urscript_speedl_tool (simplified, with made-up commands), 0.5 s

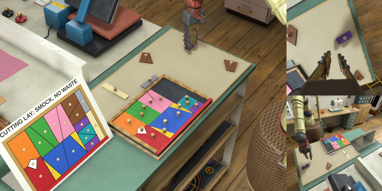R 223 1262 1678, -1 100 -1, 87 1 49, 25. Base. Camera 1354, 0 69 72, 100 1 0

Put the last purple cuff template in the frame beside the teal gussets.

speedl(in_tool([0.114, 0.088, 0.042, 0.00, 0.00, -0.12]), a=5)
rq_move(206)
set_base([0.000, 0.000, 0.000])
